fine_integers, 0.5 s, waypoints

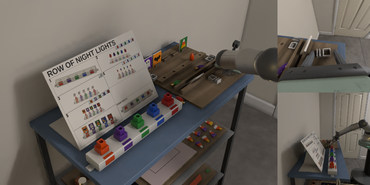R 465 -291 897, -15 -75 -64, -98 20 0, 65. Base. Camera 493 1015 1703, 24 -76 -61, -95 -30 0
46520,-29133,89694,14992,-18375,7070,6507,0,0,0

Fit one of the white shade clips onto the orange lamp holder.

46482,-29478,88908,14994,-18392,7079,6507,1,0,0
